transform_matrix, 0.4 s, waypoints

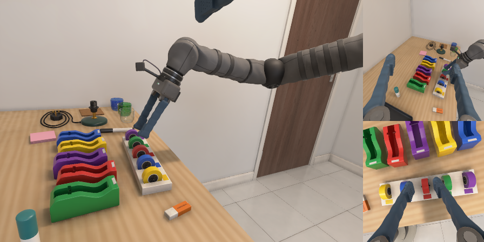R 705 -53 113, 35 32 -88, 67 -74 0, 44. L 534 218 415, 88 -39 -28, -44 -89 -11, 124. Camera 418 487 355, 28 -90 -33, -94 -32 8
right matrix: 0.659 0.668 0.347 0.705 0.588 -0.745 0.315 -0.053 0.469 -0.003 -0.883 0.113; gripper: 0.044
left matrix: 0.206 -0.437 0.876 0.534 -0.218 -0.893 -0.394 0.218 0.954 -0.110 -0.279 0.415; gripper: 0.124

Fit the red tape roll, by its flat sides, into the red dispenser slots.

right matrix: 0.659 0.665 0.351 0.718 0.587 -0.746 0.314 -0.042 0.471 -0.001 -0.882 0.061
left matrix: 0.206 -0.437 0.875 0.534 -0.218 -0.893 -0.395 0.219 0.954 -0.110 -0.279 0.415
